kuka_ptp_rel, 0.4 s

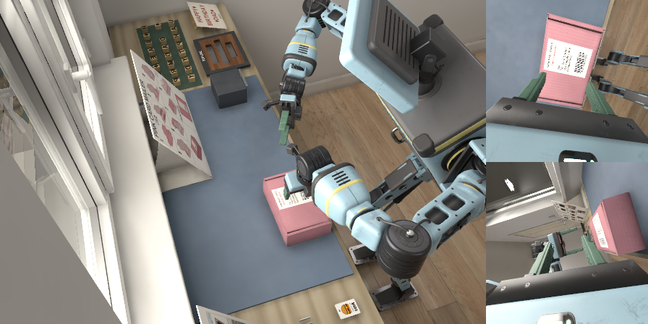R joints 102 80 -100 133 56 17 -76, 438 -169 179, 50 87 -4, -6 -1 -100, 55. L joints 131 28 -98 110 -81 69 -10, 456 31 153, 2 -26 -96, -100 0 -2, 78. Torso joints 357. Base. Camera 812 767 1326, -15 -60 -79, -95 30 -4

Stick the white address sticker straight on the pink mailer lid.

R: PTP_REL {A1 -0.16, A2 -0.10, A3 -0.38, A4 -0.44, A5 -0.51, A6 0.50, A7 0.33}
R: GRIP(54.2)
L: PTP_REL {A1 1.52, A2 9.47, A3 3.29, A4 4.67, A5 6.07, A6 -0.71, A7 -4.61}
SET_torso({t1 2.0})
